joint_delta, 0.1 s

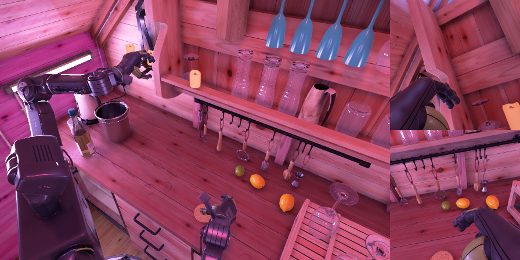R joints 105 69 -93 110 -78 44 -125, 499 -183 222, -2 69 -72, 100 2 -1, 80, tips 15 -1 124, 23 94 126, 6 94 125, -10 40 66, -21 39 60. L joints -7 142 49 105 63 -76 98, 491 274 565, 79 21 -58, -43 -49 -76, 45, tips 15 -17 124, 23 -77 125, 7 -77 125, -10 -40 66, -21 -39 60. Torso joints 357. Camera 190 -561 1001, 39 64 -66, 85 -52 0

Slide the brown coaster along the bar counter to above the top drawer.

R432477485458519441364499t500500500i500500500m500500500r500500500l501500500 L447513517490432485472501t500500500i500500500m500500500l500500500
